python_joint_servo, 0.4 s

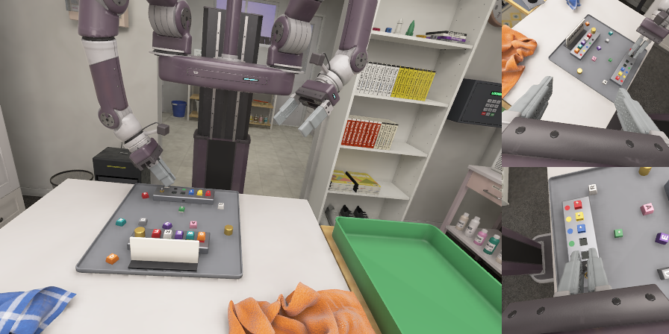R joints 21 53 56 82 83 35 -18, 296 -143 66, 0 61 -80, 100 1 0, 13. L joints 25 26 25 126 88 43 3, 368 166 286, 30 -61 -73, -90 -43 -1, 94. Torso joints 901. Base. Camera 1004 2 433, -91 11 -39, 7 99 13
right.servo_j([0.365, 0.923, 0.969, 1.434, 1.452, 0.605, -0.311])
right.gripper.move(0.013)
left.servo_j([0.445, 0.461, 0.429, 2.200, 1.529, 0.751, 0.059])
left.gripper.move(0.094)
torso.move(0.901)
base.move(0.000, 0.000, 0.000)

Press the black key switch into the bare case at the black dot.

right.servo_j([0.312, 0.921, 1.013, 1.407, 1.537, 0.613, -0.345])
right.gripper.move(0.000)
